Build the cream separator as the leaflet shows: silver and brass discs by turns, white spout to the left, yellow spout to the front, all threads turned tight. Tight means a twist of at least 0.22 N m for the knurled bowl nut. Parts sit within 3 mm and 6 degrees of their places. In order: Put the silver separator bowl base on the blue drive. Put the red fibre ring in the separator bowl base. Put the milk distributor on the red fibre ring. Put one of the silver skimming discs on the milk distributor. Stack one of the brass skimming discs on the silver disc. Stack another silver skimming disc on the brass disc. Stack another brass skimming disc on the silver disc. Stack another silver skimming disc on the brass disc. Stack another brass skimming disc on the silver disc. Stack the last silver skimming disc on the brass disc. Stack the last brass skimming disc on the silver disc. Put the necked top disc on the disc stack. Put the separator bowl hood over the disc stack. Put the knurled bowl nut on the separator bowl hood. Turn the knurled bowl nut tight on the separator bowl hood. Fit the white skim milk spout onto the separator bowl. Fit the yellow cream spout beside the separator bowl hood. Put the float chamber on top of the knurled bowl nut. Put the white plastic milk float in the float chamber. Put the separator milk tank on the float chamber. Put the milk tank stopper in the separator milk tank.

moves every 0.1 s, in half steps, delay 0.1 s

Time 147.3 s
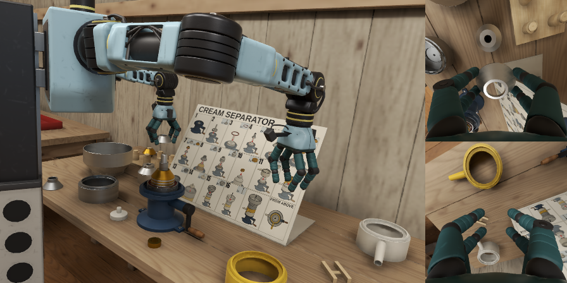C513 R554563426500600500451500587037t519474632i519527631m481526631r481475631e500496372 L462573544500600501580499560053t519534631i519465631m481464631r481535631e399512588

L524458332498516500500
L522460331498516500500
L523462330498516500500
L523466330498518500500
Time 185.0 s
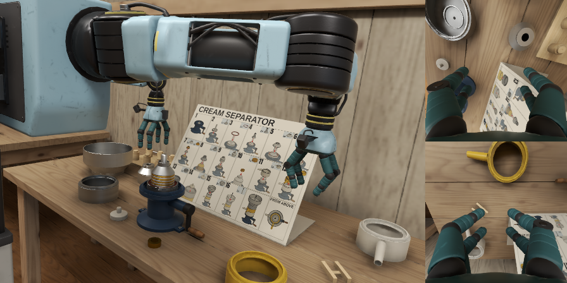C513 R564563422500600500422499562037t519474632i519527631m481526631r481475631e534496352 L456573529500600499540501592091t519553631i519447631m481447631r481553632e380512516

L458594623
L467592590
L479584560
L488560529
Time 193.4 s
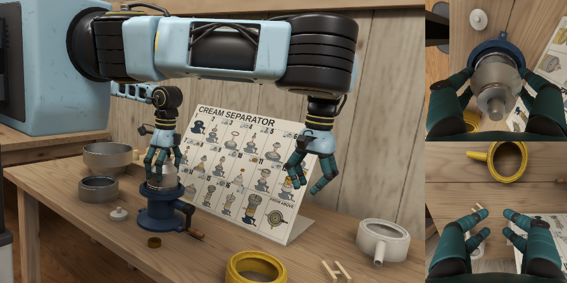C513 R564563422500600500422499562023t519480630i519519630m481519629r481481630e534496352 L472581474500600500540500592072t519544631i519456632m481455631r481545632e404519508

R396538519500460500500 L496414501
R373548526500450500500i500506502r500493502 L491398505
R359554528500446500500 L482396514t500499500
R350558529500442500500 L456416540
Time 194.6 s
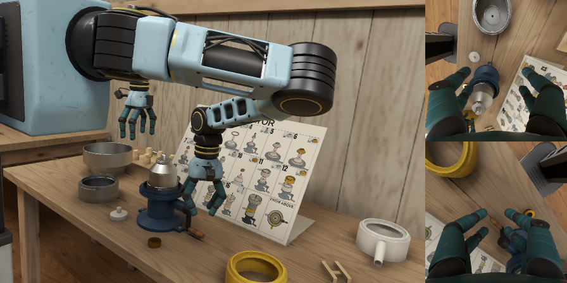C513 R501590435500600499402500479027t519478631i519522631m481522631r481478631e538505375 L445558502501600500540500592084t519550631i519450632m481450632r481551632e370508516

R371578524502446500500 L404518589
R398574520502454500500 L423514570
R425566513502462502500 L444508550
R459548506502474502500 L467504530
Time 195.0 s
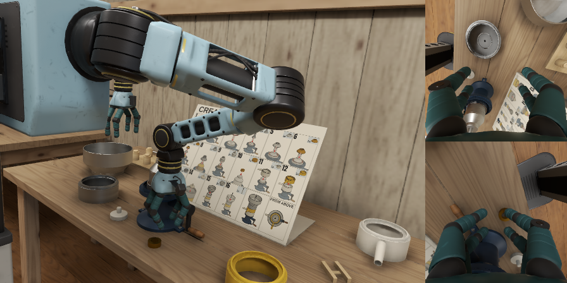C513 R479602439501600499413500450027t519478631i519522631m481522631r481478631e533515395 L429561517501600499540500592084t519550631i519450632m481450632r481551632e353506513

R482528501
R494512499
hold
R500502498
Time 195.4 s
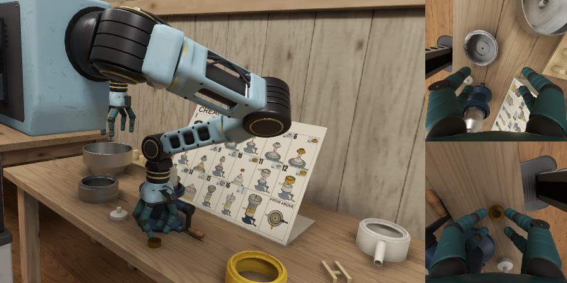C513 R474608440500600500419500441027t519478631i519522631m481522631r481478631e530519400 L425562521500600500540500592084t519550631i519450632m481450632r481551632e349505511

hold
hold
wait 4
L503498496
hold
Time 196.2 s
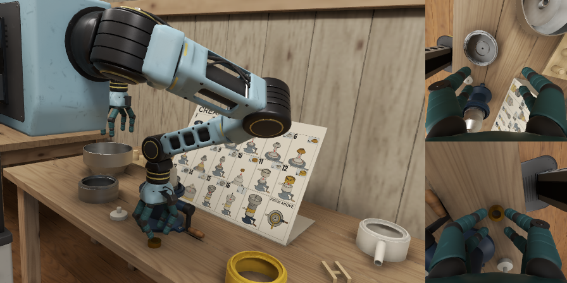C513 R474608440500600500419500441027t519478631i519522631m481522631r481478631e530519400 L425562521500600500540500592084t519550631i519450632m481450632r481551632e349505511

hold
hold
hold
R501512496
R501526496
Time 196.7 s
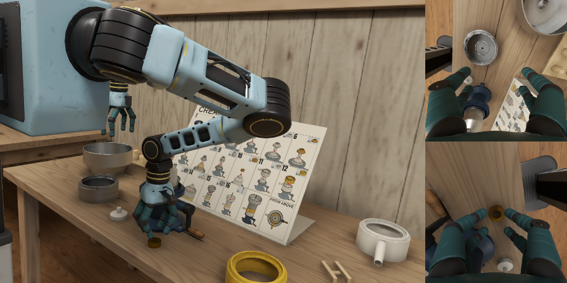C513 R474608440500600500419500441027t519478631i519522631m481522631r481478631e530519400 L425562521500600500540500592084t519550631i519450632m481450632r481551632e350505511

R501538496
R499542496
R498534498
R500524498
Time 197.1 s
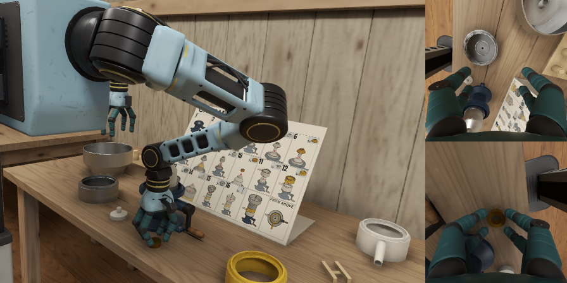C513 R474614440500600500419500441027t519478631i519522631m481522631r481478631e528522400 L425562521500600500540500592084t519550631i519450632m481450632r481551632e350505511

hold
R500504498
hold
hold
R498500498500498498500t500510500i500494500m500495500r500506500
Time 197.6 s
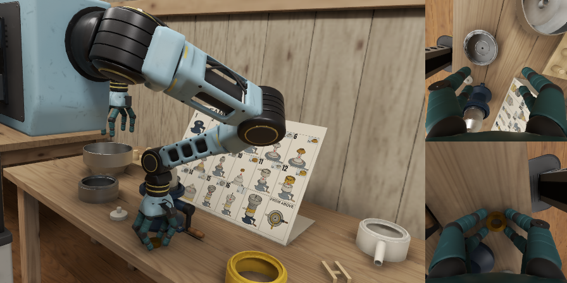C513 R474617440500600500419500441027t519478631i519522631m481522631r481478631e528523401 L425562521500600500540500592084t519550631i519450632m481450632r481551632e350505511

R500500498500496498500
Rt500505500m500494500
R500500498500498500500i500494500m500494500r500506500
Rt500501500i500499500m500499500r500503500
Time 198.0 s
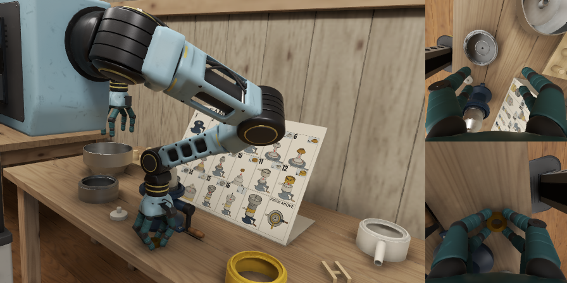C513 R474617440501600500420500439016t519485631i519517631m481518631r481483631e528523401 L425562521500600500540500592084t519550631i519450632m481450632r481551632e350505511

Rt500506498i500493497m500493497r500507497
Rt500510497i500488495m500488495r500512495
R500496498t500508497 L501500496498498500500
R498478498500498500500r500510496e506484503 L503500492490492499500
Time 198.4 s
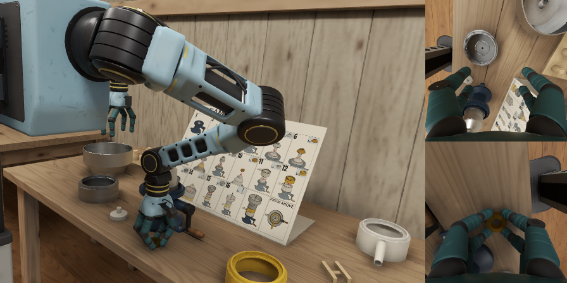C513 R474617440500600500420500439011t519488631i519515631m481515631r481486631e528523401 L425562521500600500540500592084t519550631i519450632m481450632r481551632e350505511

R498454498500492500500e512470502 L508500489478482497500
R500422500500474500500e518448503 L514500484462466497500
R499392506500454500500e524428501 L519502481448452496500
R500364516500434500500t499507497i500487495m500488495r500511495e521410507 L524504477437440501500
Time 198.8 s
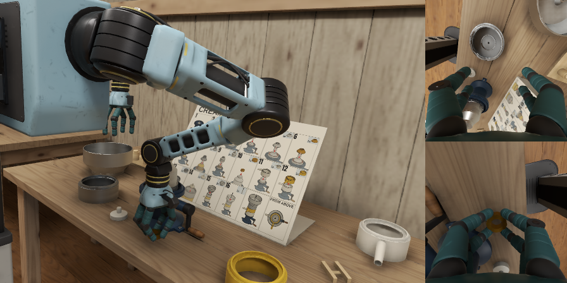C513 R474611440500600500423500436011t519488631i519515631m481515631r481486631e529519401 L427562520502599490532509594083t519550631i519450632m481450632r481551632e350506512

R498346528500422500500t499508497i500485494m500486495r500513495e514398514 L524504475431432504500
R498338544500414500500t499509496i500484493m500485494r500514494 L526504473430428508500
R495340560498410500500 L524504473430426512500e516518502
R494348582498410500500 L524504473429428518500
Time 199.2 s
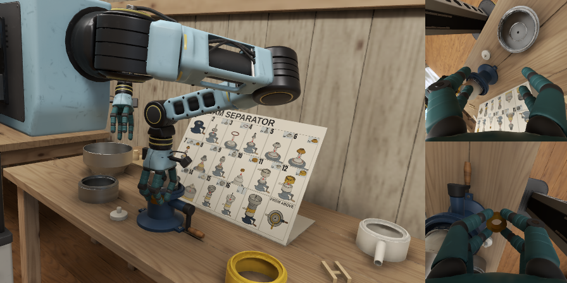C513 R474584445500600501460501409010t519488630i519514631m481515630r481486630e532504403 L431563515512587453493548587083t519550631i519450632m481450632r481551632e353509512

R491362602498410500500 L524506473430428522500
R491380618500412500500 L524506475430428526500
R490402622500416500500 L524506473431430530500
R492450600500430500500 L522506473430432534500
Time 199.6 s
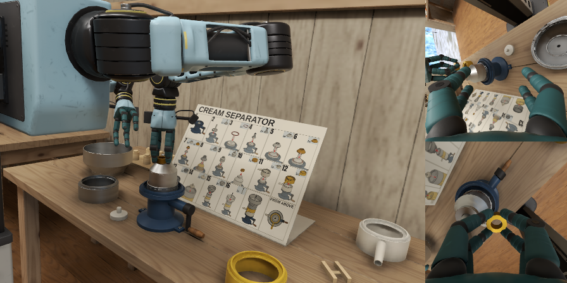C513 R473563462500600500508500400009t519488630i519514631m481515630r481486630e528492410 L436564510526566429455573551083t519550631i519450632m481450632r481551632e355512512

R494498570502448500500 L522504471430434536500
R497522536502470500500 L520504471430434538500
R500522514 L522504471429436540500
L520506471431436543500
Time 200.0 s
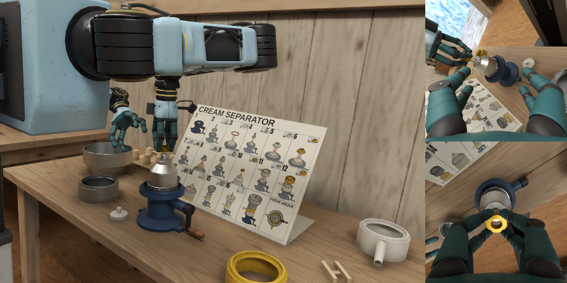C513 R472561474500600499536499407009t519488630i519514630m481515630r481486630e523491418 L440564506544543421430571499083t519550631i519450632m481450632r481551632e354516511

L520506471431438545500
L520506471429440546500
L521504469428442548500
L521506469428444548500
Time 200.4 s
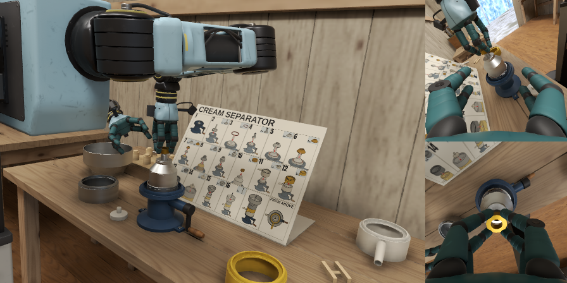C513 R472562474500600500537500407009t519488630i519514630m481515630r481486630e523492418 L444565502562525426424541450083t519550631i519450632m481450632r481551632e350518508

L528508462433448545500
L552520437453462532500
L575536412473478516500
L580552411
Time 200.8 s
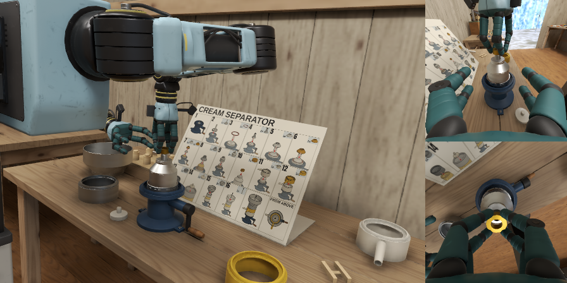C513 R472562474500600500537500407009t519488630i519514630m481515630r481486630e523492418 L450567495576518437436503423083t519550631i519450632m481450632r481551632e345519506

L572562422
L566556433
L566544437
L565530441
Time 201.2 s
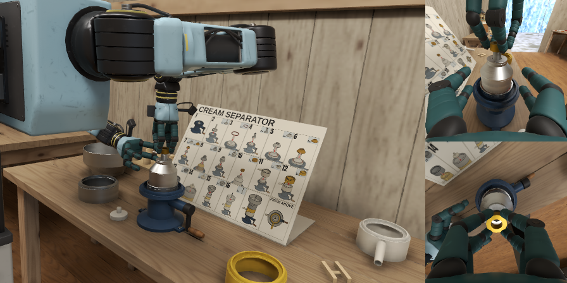C513 R472562474500600500536500407009t519488630i519514630m481515630r481486630e523492418 L462576483577516438438499422083t519550631i519450632m481450632r481551632e353527506

L561522444
L544516460
L528508474
L512504488
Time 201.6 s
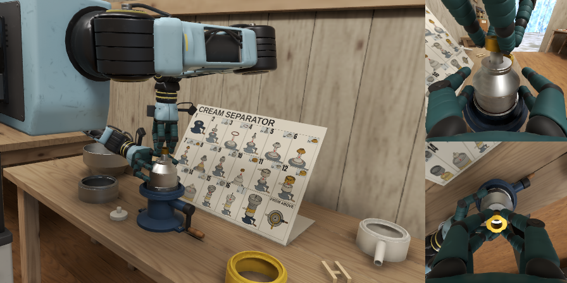C513 R472562474500600500536500407009t519488630i519514630m481515630r481486630e523492418 L471580475577517438437500422083t519550631i519450632m481450632r481551632e362533505

hold
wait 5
R502500498
R504502499 L500502498
R504512499 L500512498
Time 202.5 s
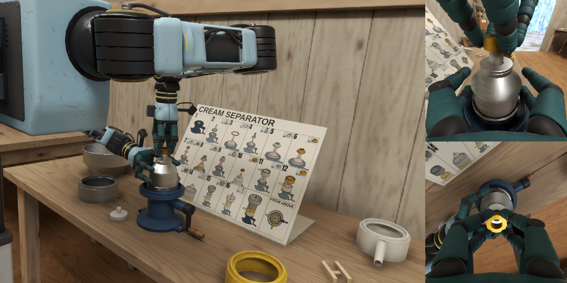C513 R472562474500600500537500407009t519488630i519514630m481515630r481486630e523492418 L472580474577517438438500422083t519550631i519450632m481450632r481551632e363534505

R502520498 L501520496
R500522498 L498520498
R500516498 L499514496
hold
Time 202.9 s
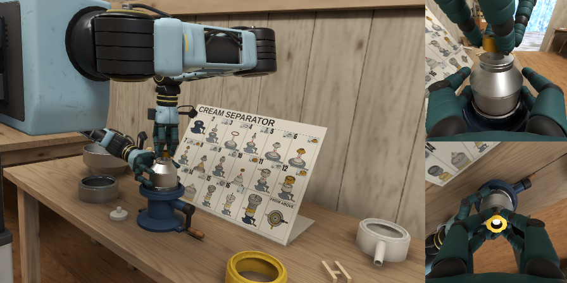C513 R473565474500600500537500407009t519488630i519514630m481515630r481486630e523493418 L472583474577517438437500422083t519550631i519450632m481450632r481551632e364535505

L500506498r500498500
Lm500502500
Lm500503500
Lm500504500r500496500
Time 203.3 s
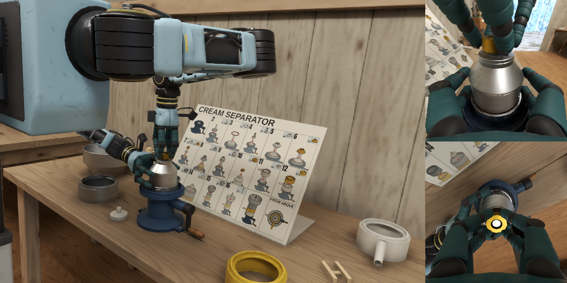C513 R473566474500600500537500407009t519488630i519514630m481515630r481486630e523494418 L472584474577517438437500422083t519550631i519450632m481448631r481552631e364536504

hold
Lt500495500i500509499m500501500r500499500
Lm500500501r500500501
Lt500495500i500503499m500500501
Lt500498500i500501500m500505501r500494501
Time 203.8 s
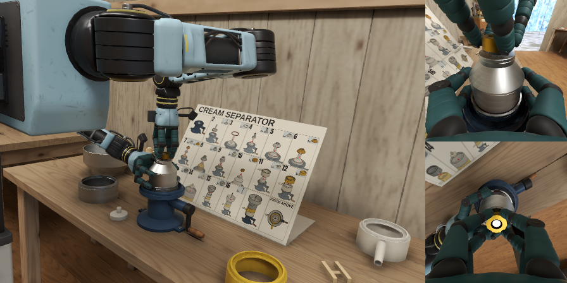C513 R473566474500600500536500407009t519488630i519514630m481515630r481486630e523494418 L472584474577517438438500422077t519547631i519454631m481447631r481553631e364536504

Lt500494501i500508501m500513501r500487501
Lt500490500i500517500m500520500r500480500
R500500498500524500500 Lt500488500i500519500m500521500r500480500
R500500498500570500500e500498500 Lr500480500
R500500498500612500500
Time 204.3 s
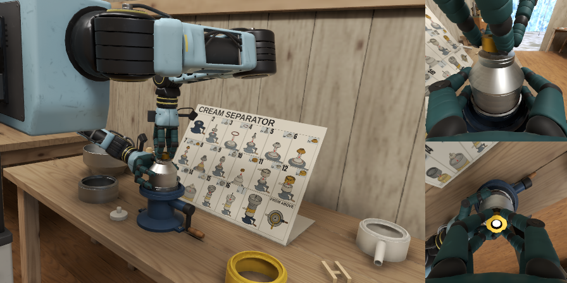C513 R473566474500600500534500406009t519488630i519514630m481515630r481486630e523494418 L472584474577517438437500422075t519546631i519455631m481449631r481551631e364536504

R500500498500638500500e500496500 Lm500519500
R498500498500648500500 L498498498500500502500
R498500498500652500500e498492502
R498500498500654500500 Le503496505
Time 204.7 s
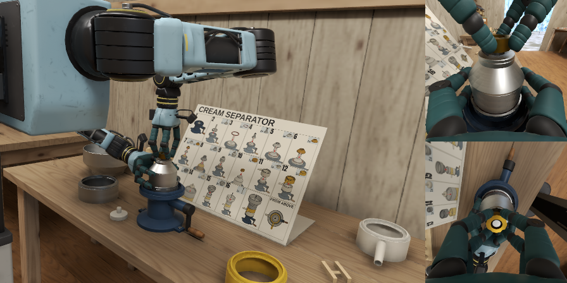C513 R473566474500600500457500410010t519488630i519514630m481515630r481486630e523494419 L472584474577517438437500422074t519545631i519455631m481449631r481551631e364536504

R498500498500654500500
R498500498500652500500
R498500498500652500500
R498500498500652500500
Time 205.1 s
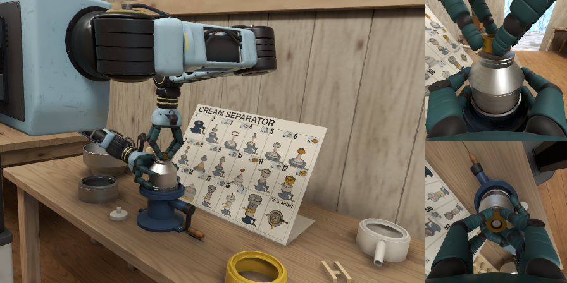C513 R473566474500600500404500473010t519488630i519514630m481515630r481486630e522493419 L472584474577518438437500422074t519545631i519455631m481449631r481551631e364535505

R498500498500654500500e500500500
R498500500500654500500
R498500500500652500500
R498500500500652500500e500496500
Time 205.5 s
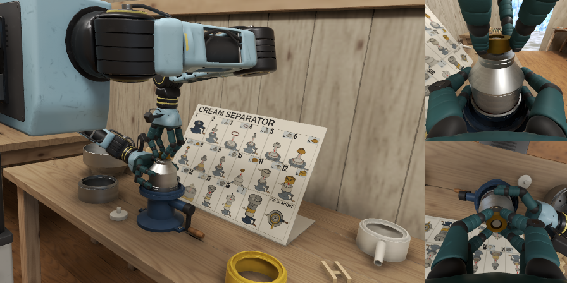C513 R473566474500600500411500546010t519488630i519514630m481515630r481486630e522493419 L472584474577518438437500422074t519545631i519455631m481449631r481551631e364535505

R500500500500652500500
R500500500500654500500
R500500498500654500500e498494502
R500500498500652500500
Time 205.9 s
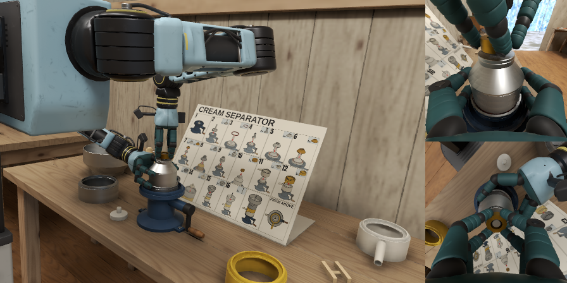C513 R473566474500600499488501599010t519488630i519514630m481515630r481486630e522493419 L472584474577518438437500422074t519545631i519455631m481449631r481551631e364535505

R500500498500652500500
R500500498500652500500
R500500498500654498500e500496500
R500500498500654498500
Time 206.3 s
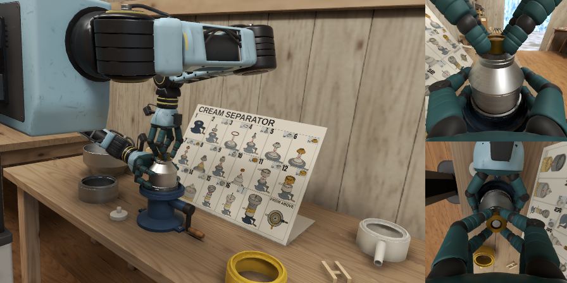C513 R473566474499600499558501581010t519488630i519514630m481515630r481486630e522492419 L472584474577518438437500422074t519545631i519455631m481449631r481551631e364535505

R500500498500652498500
R500500498502652500500e498494502
R500500498502652500500
R500500498500628500500
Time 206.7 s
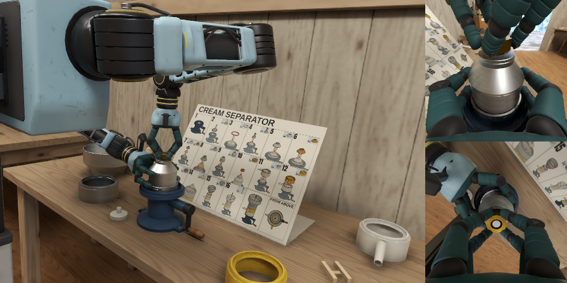C513 R473566474500600500600500498010t519488630i519514630m481515630r481486630e522491419 L472584474577517438437500422074t519545631i519455631m481449631r481551631e364535505

R500500498500582500500
hold
hold
hold
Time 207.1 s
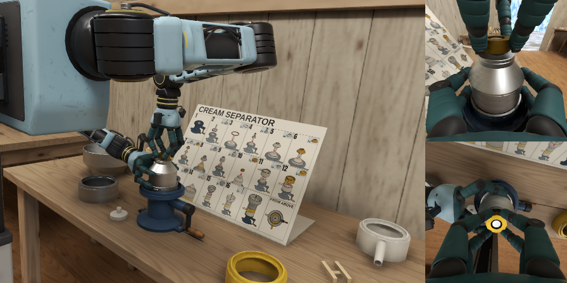C513 R473566474500600500589500454010t519488630i519514630m481515630r481486630e522491419 L472584474577518438437500422074t519545631i519455631m481449631r481551631e364535505

hold
Rt500507497i500489496m500489496r500510496
Rt500502499i500496499m500496499r500503499
Rt500499500i500501500m500501500r500499500
Rt500497500i500503500m500503500r500497500
Rt500495500i500505500m500505500r500495500
Rt500493500i500506500m500506500r500494500
Rt499493500m500506500r500494500
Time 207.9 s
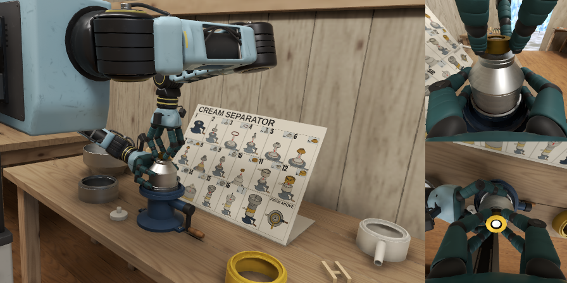C513 R473566474500600500589500454016t519485630i519517631m481518631r481483631e522491419 L472584474577518438437500422074t519545631i519455631m481449631r481551631e364535505

Rt500496500i500502500m500502500r500498500
R500500498500492500500
R500500498500452500500
R498500498500404500500e500500500
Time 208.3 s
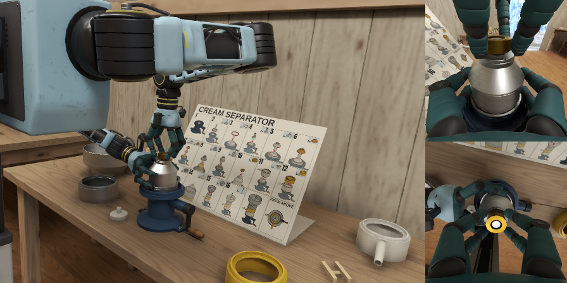C513 R473566474500600500589500454026t519478630i519521631m481522631r481478631e522491419 L472584474577518438437500422074t519545631i519455631m481449631r481551631e364535505

R499498496500368500500
R499498496500350500500
R499498496500344500500e500504500
R500500498500342500500
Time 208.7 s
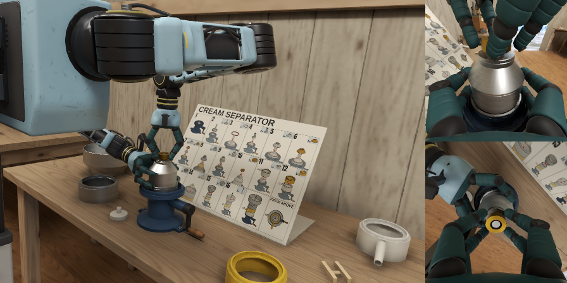C513 R473566474500600500599500514026t519478630i519521631m481522631r481479631e522491419 L472584474577518438437500422074t519545631i519455631m481449631r481551631e364535505

R500498498500342500500
R500498498500342500500e500500500
R498498498500342500500
R498500498500342500500
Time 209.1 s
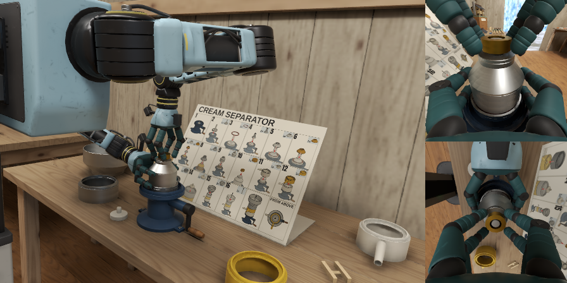C513 R473566474500600500551500586026t519478630i519521631m481522631r481479631e522492419 L472584474577518438437500422074t519545631i519455631m481449631r481551631e364535505

R498500498500342500500e502504498
R500500498500342502500
R500500498500342500500
R500500498500342500500e500500500
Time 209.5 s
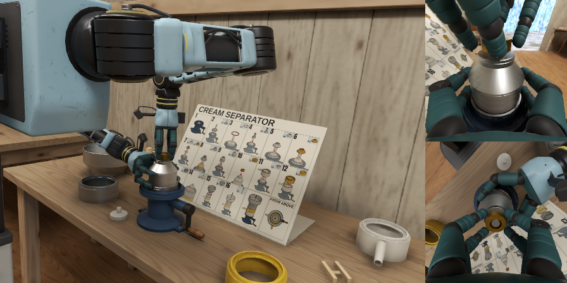C513 R473566474500600500466500594026t519478630i519521631m481522631r481479631e522493419 L472584474577518438437500422074t519545631i519455631m481449631r481551631e364535505

R498500498500342500500
R498498498500342500500
R498498498500342500500e500500500
R500498498500342500500
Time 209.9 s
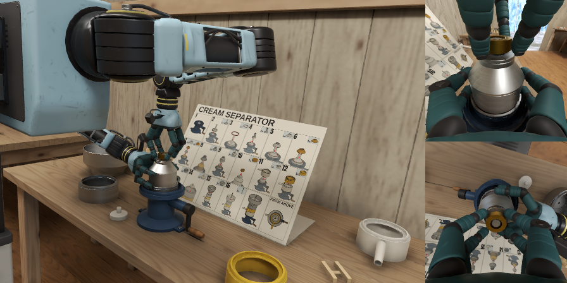C513 R473566474500600500410500543026t519478630i519521631m481522631r481479631e522493419 L472584474577518438437500422074t519545631i519455631m481449631r481551631e364535505

R500498498500340500500
R498500498500340500500e500500500
R498500498500342500500
R498498498502342498500
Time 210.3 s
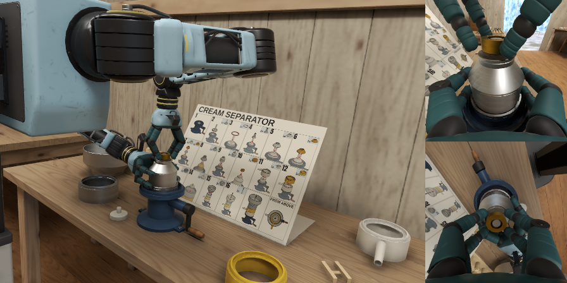C513 R473566474500600500415500447026t519478630i519521631m481522631r481479631e522494419 L472584474577518438437500422074t519545631i519455631m481449631r481551631e364535505

R501498496502342500500e500502500
R501498496502342500500
R500500498500342500500
R500500498500350500500e500498500
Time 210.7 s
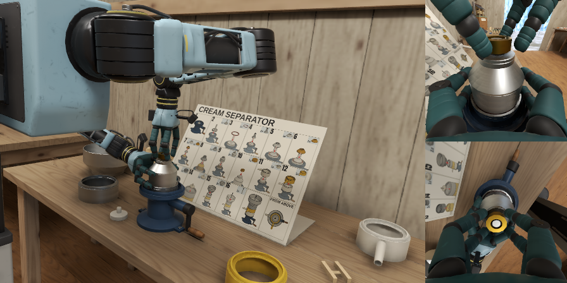C513 R473566474500600500488500401026t519478630i519521631m481522631r481479631e523494418 L472584474577518438437500422074t519545631i519455631m481449631r481551631e364535505

R500500498500390500500
hold
R498498498
hold
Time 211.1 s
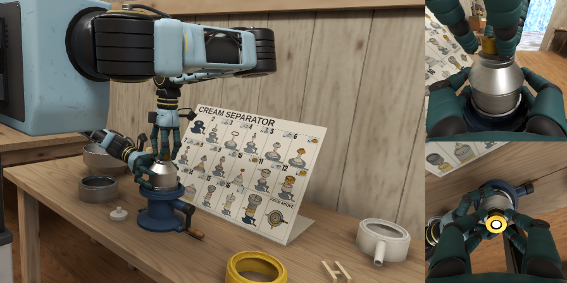C513 R473566474500600500552500415026t519478630i519521631m481522631r481479631e522493419 L472584474577518438437500422074t519545631i519455631m481449631r481551631e364535505

hold
hold
Rt500509500i500496500m500490500r500509500
hold
Rt500504500i500496500m500496500r500504500
